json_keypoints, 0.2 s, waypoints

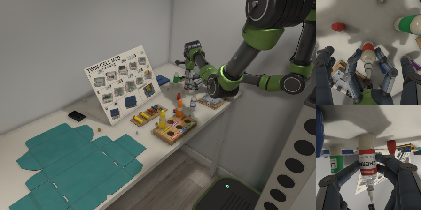R 552 -119 878, 59 69 -42, -76 65 2, 25, tips 0 -22 145, 12 20 146, -12 19 147. L 554 -116 906, 0 0 -100, 63 -78 0, 126, tips 0 75 146, 12 -74 147, -12 -74 147. Base. Camera -121 891 1545, 55 -61 -57, -73 -69 3
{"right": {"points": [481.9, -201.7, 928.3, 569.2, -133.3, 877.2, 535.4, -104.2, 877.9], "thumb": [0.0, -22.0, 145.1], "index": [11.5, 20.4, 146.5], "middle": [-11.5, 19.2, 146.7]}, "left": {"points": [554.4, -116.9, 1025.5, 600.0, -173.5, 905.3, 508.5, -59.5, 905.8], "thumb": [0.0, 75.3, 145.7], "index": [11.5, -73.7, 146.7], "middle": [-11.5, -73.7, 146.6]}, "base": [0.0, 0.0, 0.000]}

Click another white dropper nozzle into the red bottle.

{"right": {"points": [482.0, -201.9, 928.4, 563.6, -128.7, 877.4, 541.2, -109.4, 877.9], "thumb": [0.0, -6.9, 140.1], "index": [11.5, 8.6, 142.6], "middle": [-11.5, 4.3, 141.7]}, "left": {"points": [554.1, -116.1, 987.7, 600.8, -172.5, 867.8, 507.7, -59.9, 867.6], "thumb": [0.0, 75.2, 145.8], "index": [11.5, -74.1, 146.6], "middle": [-11.5, -74.1, 146.4]}}
